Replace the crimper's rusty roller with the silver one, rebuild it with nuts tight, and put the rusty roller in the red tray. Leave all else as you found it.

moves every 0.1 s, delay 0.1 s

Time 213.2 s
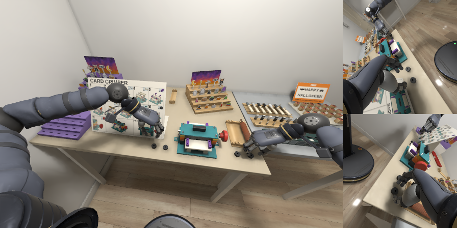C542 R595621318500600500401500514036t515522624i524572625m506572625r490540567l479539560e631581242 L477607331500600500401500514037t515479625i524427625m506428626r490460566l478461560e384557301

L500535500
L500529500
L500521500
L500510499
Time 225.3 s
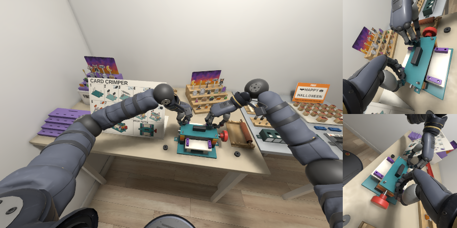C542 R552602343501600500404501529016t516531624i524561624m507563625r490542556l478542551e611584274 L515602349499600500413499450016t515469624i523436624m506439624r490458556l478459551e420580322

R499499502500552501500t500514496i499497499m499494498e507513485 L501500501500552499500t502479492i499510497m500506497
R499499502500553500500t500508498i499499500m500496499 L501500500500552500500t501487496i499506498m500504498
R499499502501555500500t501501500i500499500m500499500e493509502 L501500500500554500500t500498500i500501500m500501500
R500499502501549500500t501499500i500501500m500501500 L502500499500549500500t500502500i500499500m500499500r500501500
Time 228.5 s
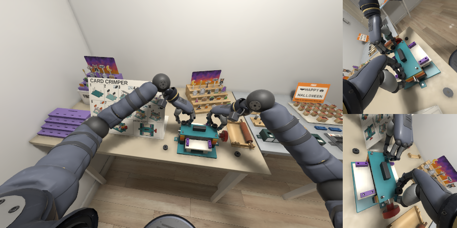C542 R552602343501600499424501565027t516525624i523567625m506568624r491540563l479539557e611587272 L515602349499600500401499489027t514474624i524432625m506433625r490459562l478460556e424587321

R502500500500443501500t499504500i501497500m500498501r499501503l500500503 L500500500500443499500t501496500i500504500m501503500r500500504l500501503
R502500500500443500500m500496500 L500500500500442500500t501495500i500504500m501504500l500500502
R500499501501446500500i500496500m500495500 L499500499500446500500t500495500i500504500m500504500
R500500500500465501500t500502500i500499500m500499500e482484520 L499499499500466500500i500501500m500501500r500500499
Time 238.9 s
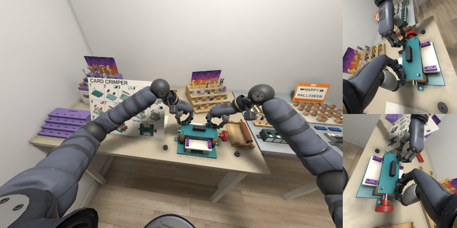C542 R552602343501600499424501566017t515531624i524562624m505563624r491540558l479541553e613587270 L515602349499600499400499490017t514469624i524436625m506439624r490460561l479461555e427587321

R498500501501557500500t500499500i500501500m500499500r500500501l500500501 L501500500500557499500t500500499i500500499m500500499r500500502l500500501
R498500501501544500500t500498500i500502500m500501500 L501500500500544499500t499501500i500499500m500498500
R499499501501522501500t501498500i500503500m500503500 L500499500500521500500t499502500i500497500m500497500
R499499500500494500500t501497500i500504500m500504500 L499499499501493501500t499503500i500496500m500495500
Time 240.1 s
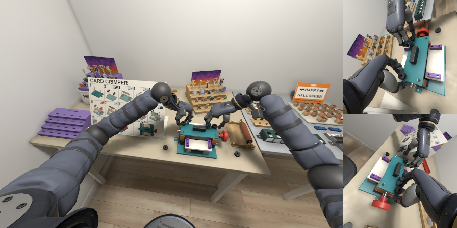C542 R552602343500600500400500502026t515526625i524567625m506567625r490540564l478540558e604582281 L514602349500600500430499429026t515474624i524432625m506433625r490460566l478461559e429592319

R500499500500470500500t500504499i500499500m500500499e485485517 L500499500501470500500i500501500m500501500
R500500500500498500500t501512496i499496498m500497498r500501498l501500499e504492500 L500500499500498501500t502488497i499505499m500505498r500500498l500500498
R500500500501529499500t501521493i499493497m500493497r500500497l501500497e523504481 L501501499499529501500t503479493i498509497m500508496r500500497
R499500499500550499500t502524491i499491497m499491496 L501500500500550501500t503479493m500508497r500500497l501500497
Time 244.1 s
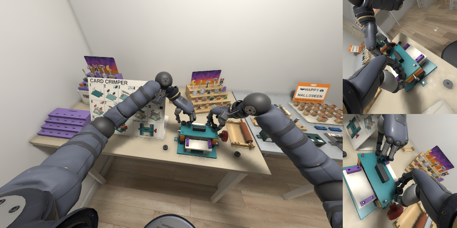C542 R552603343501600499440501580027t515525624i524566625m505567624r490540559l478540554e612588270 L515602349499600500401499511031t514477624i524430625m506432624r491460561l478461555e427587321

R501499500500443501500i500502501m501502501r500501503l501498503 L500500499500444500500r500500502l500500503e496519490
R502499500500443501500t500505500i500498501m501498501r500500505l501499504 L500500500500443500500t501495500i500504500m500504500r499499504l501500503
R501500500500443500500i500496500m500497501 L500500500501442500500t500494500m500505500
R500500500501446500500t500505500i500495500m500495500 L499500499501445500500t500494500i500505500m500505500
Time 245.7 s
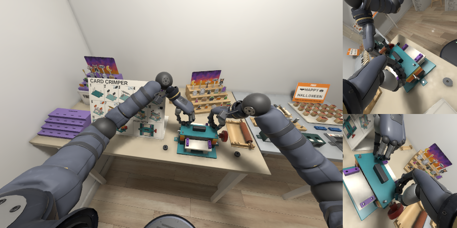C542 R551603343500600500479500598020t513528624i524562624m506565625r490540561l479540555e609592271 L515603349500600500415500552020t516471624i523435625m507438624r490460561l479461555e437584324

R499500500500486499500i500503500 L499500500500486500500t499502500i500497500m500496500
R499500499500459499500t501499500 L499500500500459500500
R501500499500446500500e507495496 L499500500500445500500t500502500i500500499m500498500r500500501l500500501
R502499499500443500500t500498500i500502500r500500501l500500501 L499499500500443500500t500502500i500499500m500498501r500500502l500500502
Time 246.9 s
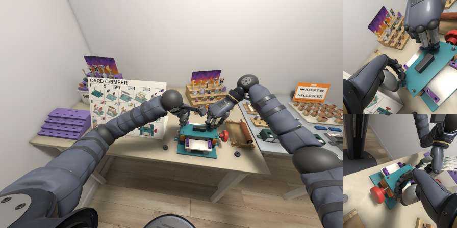C542 R552602343499600500406499466022t515528625i524564625m506564625r490540566l478539560e600578285 L515602348501600500461500408021t514471624i523435625m506436625r490460566l479461559e433592320

R499500500500500499500t502517494l501500497 Lt503476492i499510497m499509496r500500497l501500497
Rt502519494i499494498m500492497r500500497l501500497 Lt503476492i499511497m500508497r500500497
R499499500t502521492i499493497m500491496r500500497 L500499500r500500497l501499497
R499499500500514500500t502522492r500500497l500500498 L500499501500514500500r500500497
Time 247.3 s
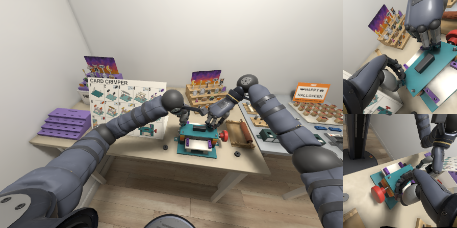C542 R552603343500600500406500465018t515530624i523562625m506563624r490540562l479539556e600578286 L515602348500600500461500408016t514469624i524436625m506440624r490460562l479461556e433592320

R498499500500537500500t502524492i498490497m500489496r500501497l500500498 L501500501500538501500t503481493i498509497m500505498r500500497l500500498
R498499499501553500500l500500498 L501500501500553500500t503486495i499506498m500503499r500499497l500500498
R498499499501558500500r500501497l500501498 L501499501500557499500t502490497i499504499m500501500l500500498
R498499500500557500500t502520494i499493498m499492497l500501498 L501500501500557499500t502493498i500503499m500500501l500499498
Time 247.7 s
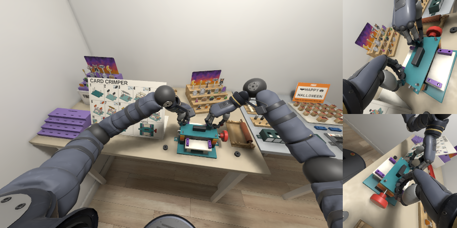C542 R552603343501600500403501523017t515530624i523561625m506563625r490541559l479540553e611584274 L515603349499600500417499445017t515469624i524436625m506439624r491460558l479460553e424589319

R498500500500556500500t502515496i499496499m499494498r500501498e508516482 L501500500500556500500t501490498i499505499m500501500r499499499e512494506
R499500500501557500500t501510498i500497499m500496499r500501500 L501500500500556500500t500493498i499503499r500499499
R499500501501557500500t500502500i500499500m501499500r500500501l500500501 L501500500499557499500t500499500i500501500m500500499r500500501l500501501
R499500501501550500500t501499500i500501500m501501500 L501500499499550499500t500501500i500499500m500499500r500501501
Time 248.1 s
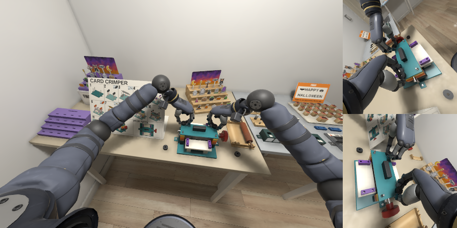C542 R552603343501600499453501588018t514529624i524561625m506563625r490542557l478541552e612589270 L515603349499600500403499526018t515470624i523435625m506439625r490459557l479459552e433585323

R499499501501529500500t501498500i499502500m500502500 L501499499500528499500t500502500i500498500m500497500
R499499500500503500500t502497500i500504500m500503500 L500499500501502500500t499503500i500496500m500496500
R499500499500473500500t502496499i500505500m500505500r500499501l500499501 L499500500501473501500t499503500m500496500
R501500499500452500500i500505500r500500503l501498503 L498501500500452501500i500498500m500497500
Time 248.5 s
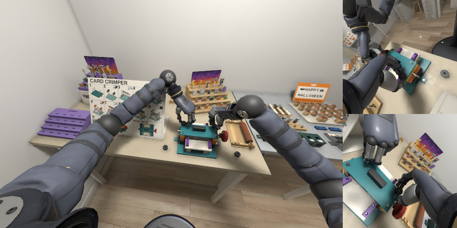C542 R551602343500600499477501597025t514526625i523565625m506566625r490541558l478540553e611589270 L515602349500600500414500550025t515473624i524432625m506435624r490460558l478461553e434585323

R502500499500445500500t500498500r500500504l501498503 L498500500500445500500t500502500m500497501r500500502l501500502
R501499500500444500500i500502500r500500503l501500505 L499499500500444499500m500497501l500500502
R501499500500444501500t500501500r500500502 L500500499500444500500r500499504l500500504
R501499500500443501500t500504500i500498500m500497500r500500504l500501503 L500500499500444500500t500496500i500503500m500503500r500500506l500500506
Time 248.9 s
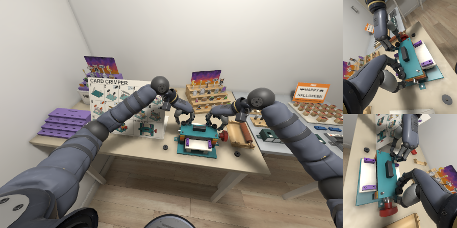C542 R552602343501600499413501550031t515523624i523569625m506570625r490541562l479539557e611585274 L515602349499600500404499471029t515475624i523431625m506431625r490460560l478461554e424588320

R501500500501442501500t500505500i500497500m500495500 L500500499500442500500t500495500i500505500m500505500
R501500500501444501500t500505500l500500501 L499500500500444500500t500495500m500505500
R501500500500463500500t500499500i500497500m500496500 L500499500501463500500i500501500m500501500
R500500500500489499500t500502499i500501500m500499499e496490507 L500499500501488500500t502488497i499505499m500504498r500500499l501500498
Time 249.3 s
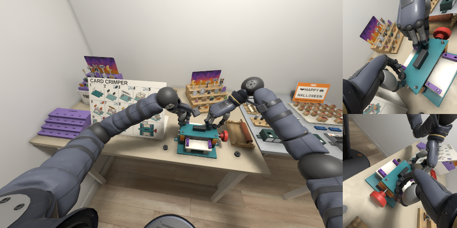C542 R552602343499600500404499471024t515527624i523566625m506565625r490541566l479539560e600579285 L515602348500600500455500411021t514472625i524435625m506436625r490460566l478461560e432590321

R500500500500520499500t501511497i500497499m500496498r500500499l500500498 L500500500500520501500t503479493i499509497m500508496r500500497
R500500499500546499500t502520494i499492498m499492497r500500497 L501501500499546501500t503475491i499511497m500510496l501500497
R499501499500556500500t503525492i499489497m499490496l501500497 L501500501499556500500t503478491i499511496m500507497r500500497
R498500499501557501500r500500497 L501500501500557499500t503478492i498512496r500500497l500500497
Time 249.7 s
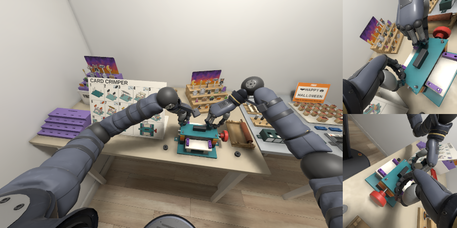C542 R552602343501600500400501510018t513530623i523563624m506562624r490541564l478539558e609582276 L515603349499600500424499434016t514469624i524436625m506439623r490460563l479461557e424588320

R498500499501557500500t505524492m500490496r500500497l501501498e513519476 L501500500500556499500t503479493i498511497r500500497
R498500500500557500500t504521493i499493498m500491497l500500498e500524486 L501500500500556500500t503481494i499509497m499506498e517495507
R498500500501557501500t502509497i499497499m500496498r499500500l500500499 L501500500500557500500t501491498i500504499m500503499r500499500
R498500500501557500500t500499500i500501500m499500500r500500502l500499501 L501500500500557499500t500501500i500500499m500499500r500500502l500500501
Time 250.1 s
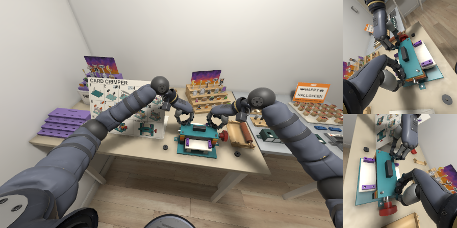C542 R552602343501600499442501581017t513530624i523563624m506562624r490541561l479540555e612589269 L515602349499600500401499513016t514469624i524436625m506439623r491460560l479461555e430585323

R498500501501542500500t500498500i500502500m500501500 L501500499500542499500t500502500i500498500m500498500
R498499501501519500500t501497500i500503500m500502500l500500501 L500499499500519500500t500502500i500497500m500497500
R499500499500490500500t502498500m500503500 L499499500500490501500t499503499i500496500m500496500
R499500498500463500500i500501500 L499500500500462501500
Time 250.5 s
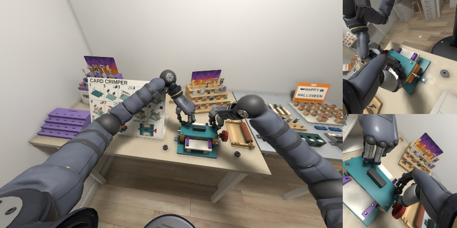C542 R551602343500600500483500599024t512526624i523565624m506564624r490540563l479539556e610590271 L515602349500600500418500557022t514472624i524433625m506437624r491460562l479461556e436583324

R500500499500449500500 L499501500501447500500t500502500i500499500m500498500l501500501
R501499500500445500500t500499500m500501500 L499500500501444499500t501502501m500497501r500500502l500500502
R501499500500444501500t501499500i500502500m500502500r500500501l500500501 L499500500500444499500i500499501e486517488
R501499500501443501500i500503501m501503501r500500502l500500502e484493521 L499500499499444500500m500497501r500500502l500500502
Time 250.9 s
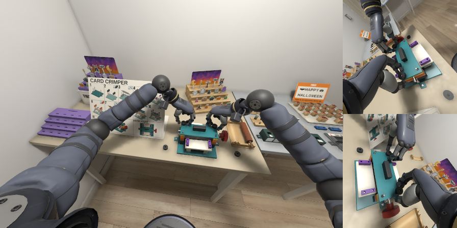C542 R552602343501600499420501560026t513526624i523566624m506567624r490541563l479539556e611586272 L515602349499600501401499483028t514475624i524431625m506433624r491460563l479461557e425589320

R502500500501443501500t501504501i500499501m501497501r500500503l500500503 L500500499500443500500t501495500i500504500m500503501r499500503l500500502
R501500500500442500500t501504501 L500500500500442500500i500506500e523508502
R500499500500450500500t501504500i500496500m500495500e475478528 L500500500500450500500t500495500m500504500
R500499501500473500500t501504499i500498500m500499499 L500500499500473500500t500496499i499502499m500501499
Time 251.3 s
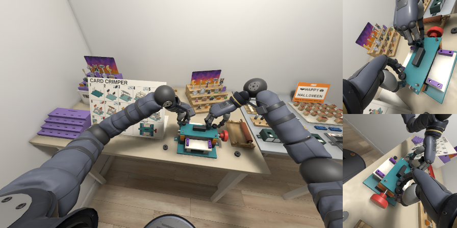C542 R552602343500600500402500479023t516527625i523566625m506565625r490540566l478539559e601580284 L515602349501600500448500415022t515472624i524435625m506435625r490460566l478461559e432592320

R500500501500492500500t500513496i500495499m500496498r500500498l501500498 Lt502487496i499504498m500504498r500499498l501500498
Rt501522493i499492497m499492496r500500497 L500500500500499501500t503478493i499509497m500508497r500500497
Rt501518494l501500497 Lt503477492i499510497m500509497l501500497
Rt501519494r500500497 Lt504476492i498512497m500508497r500500497
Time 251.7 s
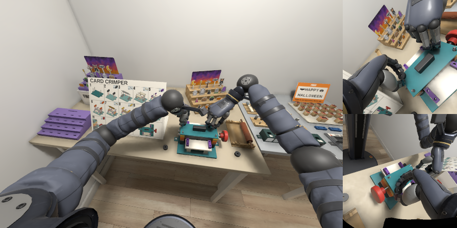C542 R552602343500600500406500465018t516530624i523563625m506563624r491540564l479539558e599579286 L515602348500600500461500408016t514469624i524437625m506439624r490460564l479461558e434593320

R498500500501510500500t502523492i499492497m500491496l501500498 L500500500500509500500r500500497l501500498
R498500499501533499500r499500497l500500498 L501500501499532500500t504477492r500500497l500500498
R498500499500551499500r499500497l500500498 L501500501499552501500t503481493i499509497m499505498r500500497l500500498
R498499500500557500500m500492497l500500498 L501500501500557500500t503486496i500506498m499502499l500500498
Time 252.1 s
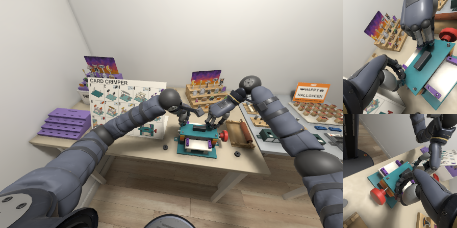C542 R552603343501600500400501496017t515530624i524562624m506562624r490540561l479539555e606583279 L515603349499600499434499425016t514469624i523437625m507439623r490460560l479460555e427591319

R498499500500558501500r500501497l500501498 L501500501500557499500t502491498i500504499m500500501r500499497l500499498
R498500500501557501500l500501498e513514478 L501500500500556499500t502493498i499503499m500499500l500499498
R498500500501557500500t502516495i499495499m500494498e503515487 L501500500500556499500t501495499i499502499
R498500501501557500500t501505499i500498500m500498500r500499501l500499501 L501500500500557500500t500498500i500501500m500501500r500501501l500501501
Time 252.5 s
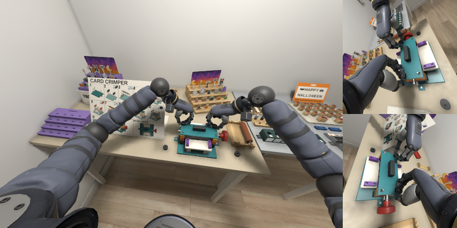C542 R552603343501600499431501573017t515530624i524562624m506563624r490541557l478540552e612589270 L515602349499600500400499501018t515470624i524436625m506438624r490459557l478459552e428587322

R498499501501554501500t500499500i500501500m500501500 L501500500500553500500t499500500i501500500m500500499
R498499501502534501500t501498500i500502500m500502500 L501500499500533499500t499502500i500499500m500498500
R499500500501509500500t501497500i500504500m500503500 L500500499500508499500t499503500i500497500m500496500
R499500499500479499500i500503500m500503500 L498500500500478500500t500504500i500496500m500495501r500500501
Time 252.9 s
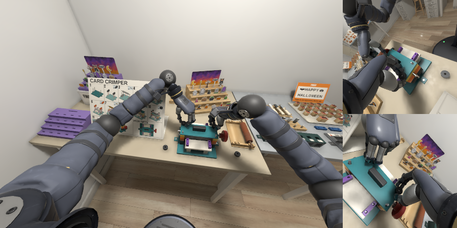C542 R551603343500600500485500599023t514526624i524564624m506565624r490540559l478539553e609590271 L515603349500600500418500558021t514473625i524435625m506437624r490461559l478461553e437583324

R500500499500455500500i500501500 L498500501500455501500t500504500m500495501r500500502l500500503
R501500499500446500500t500499500 L499500500500445501500t501502500i500498500r500499505l501500504
R502499499501444501500 L499500499500444500500m500497501e475511489
R501499500500443501500 L499500499500444499500r500499503l501500503
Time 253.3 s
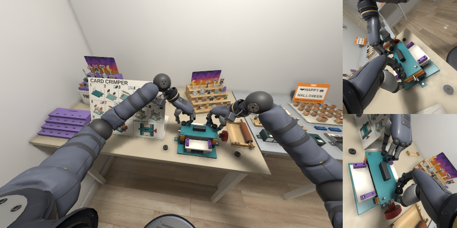C542 R552603343501600499429502570026t516526624i524566624m506567624r490540559l478539553e612587271 L515603349499600500400499496030t515476625i524431625m506432625r490460562l478461557e426588320

R501500501500444501500t499501500i500501501m500500501r500500506l501500506 L499500500500444500500t500497500i500501500m500501500r500500503l500500503
R501500501501443501500t500505500i500498501m500497501r500500507 L500500500500443500500t500494500i500505500m500505500
R501500500501442500500t500505500m500496500 L500500500500442500500t500494500
R500499500500458500500t500504499i500499499m500499499 L500499500501458500500t500499500i500502500m500502500
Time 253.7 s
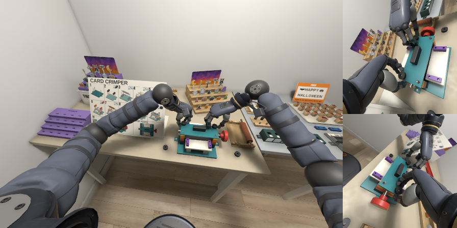C542 R552603343500600500400500491023t516527624i524565625m506566625r490540565l479539559e602581283 L515603349500600499438500422024t514473625i524434625m506434625r490460566l478461560e429590320

Rt500511497i499497499m500497498r500501499l500500498e491490510 Lt502491498i499503499m500503499r500500499l500500499
R499500500500514499500t501521493i499493497m500493497r500500497e514498490 L500500500500514501500t503482495i499508498m500507497r500500497l500500497
R499500499501542499500t501524491i499491497m500491496r500500497l501500497 L501501500499541501500t504473491i498511497m500511496l501500497
R498500499501555500500m500493497r500500497 L501500501499555500500t503475491i498511497r500500497
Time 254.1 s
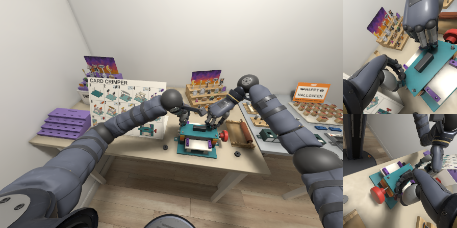C542 R552603343501600500401501484018t516530624i524563624m506563624r490540563l479539557e606580280 L515603348499600500444500417017t514470624i524437625m506439624r490460564l478461558e427590320

R498500500500558501500t503523492i498491498m500491497r500500497l501501498e525517468 L501500501500558499500t503477492m500507498r500500497l501499498
R497500500500558501500r500500497l500500498e516516474 L501500501500557499500t502482494i499509497m500505498l501500498e500496502
R497500500501557500500r500500497l500500498e502523483 L501500501499556499500t502486496i500507498m500503499r500500497l500500498
R498500500501557500500t502512497i500496499m500496499r500500499e494521493 L501500500499556499500t501493498i500503499m500501499r500500499
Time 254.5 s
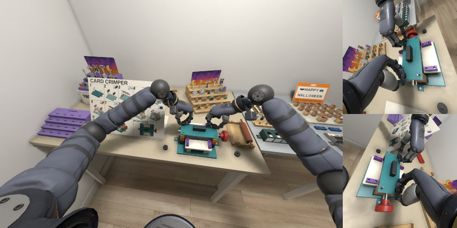C542 R552603343501600499423501564018t515530624i523562625m506563624r490540560l479540555e612588270 L515603349499600500401499488016t514469624i523436625m506439624r490460561l479460555e426587321

R498500501501557500500t500501500i501500500m500500499r500500502l500500501 L501500500500557499500t500499500i499500500m500501500r500500501l500500501
R498500501501547500500t500499500i500502500m500501500r500500502 L501500499500546499500t499501500i499499500m500499500
R499499500502525500500t501498500i500503500m500503500 L501500499500524499500t497502500i500499500m500497500
R499499500501497500500t502498500i500504500m500503500 L500500499500497500500t497502499i500497500m500495500
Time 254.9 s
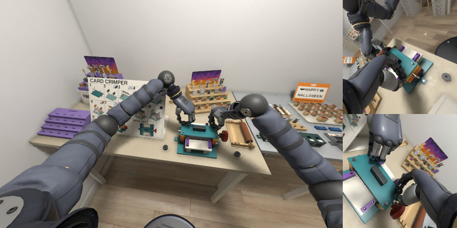C542 R551603343500600499484501599022t513527624i524563625m507564624r490540561l479540555e608591271 L515602349500600499418501557021t516473625i523435625m506439624r491460561l479460556e437583325

R499500499500468500500i500502500 L499500500501471501500t499504499i500495500m500494500r500500502l500500501
R500500499500450500500 L498500501501455501500i500497500m500495501l500500502
R501500499501445500500t500499499 L498500500500449500500i501497500m500496501r500500503
R502500500501444501500t500498499l501500501e494494510 L499500500500448499500i501499500l500500502
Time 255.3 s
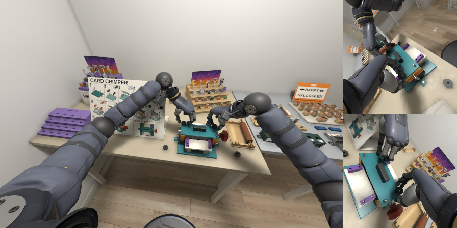C542 R551603343501600499438501578026t515526624i524566625m507567624r490540561l479540555e612589270 L515603349499600500401499514030t514476624i523431625m506432624r491460563l479460557e427586321

R502500500500442501500r500500501 L499500500500448500500r500500502
R501500500500441501500t500503501i500497501m500498502r500500505l500499504 L500500500500448500500l500500501
R501499500500441500500t500502501 L500500500500447500500
R500499500501448500500t500503501m500497501l500500503e475478530 L500500499500453499500t500499500l500501501
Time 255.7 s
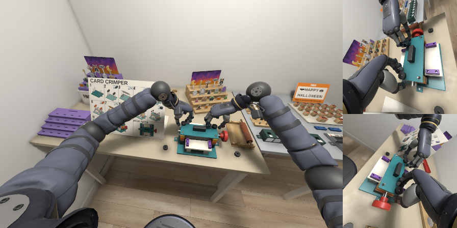C542 R552603343500600500400500502025t515526624i524565625m507566625r491540564l479539558e603583281 L515603349499600500420499440031t514477624i524430625m506431625r491460565l478460559e425588320

R500500500501470501500m500499500 L500499500500473499500
R500500500500491500500t500507499i500496499m500497499r500501499l500500499 L500499500500491500500
R500500500t501516496i499492498m499493497r500500497l500500497
Rt501522493i498490497m499490496l501500497
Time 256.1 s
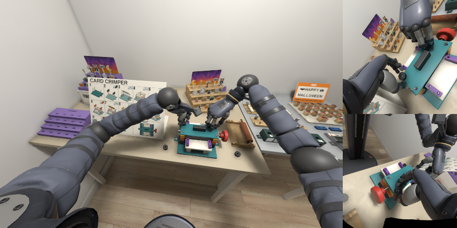C542 R552602343500600500406500465021t516527625i524562625m506563625r491540565l479539559e599579286 L515602349501600500446500416030t514476624i524430625m506431625r491460565l478461560e428589321

R499500500500506500500t501518494i499492497m500492497r500500497l501501497 L499500500500497501500
R499500500500523500500i499491497m500492497r500500497 L499501500500489500500
R499500500501539500500t501515496i499492498m500494498l500500498 L500500499500484500500t501496500i500504500m500504500
R499500500501545500500t501514496i499493498r499500497l500500498 L501500498500489500500
